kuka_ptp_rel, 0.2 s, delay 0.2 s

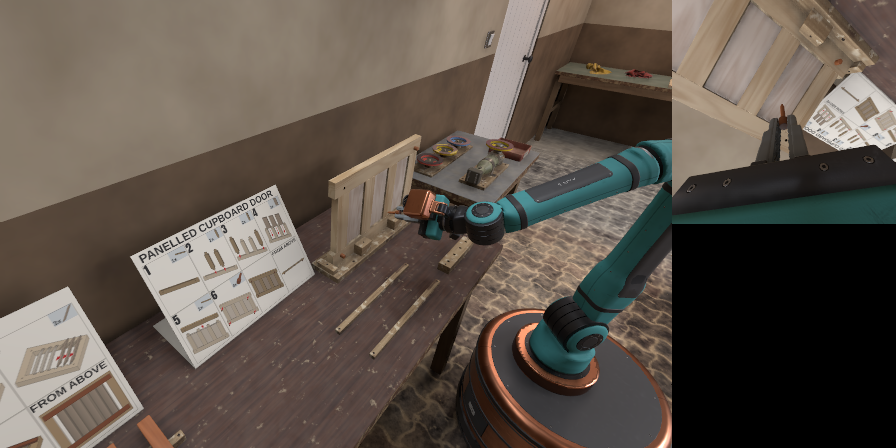R joints -46 -14 128 -93 41 61, 569 315 232, 96 6 -27, -24 67 -70, 11. Base. Camera 195 1075 774, 51 -64 -58, -77 -64 3

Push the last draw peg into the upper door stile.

PTP_REL {A1 1.01, A2 2.83, A3 -2.24, A4 -9.35, A5 1.69, A6 3.83}
GRIP(0.0)
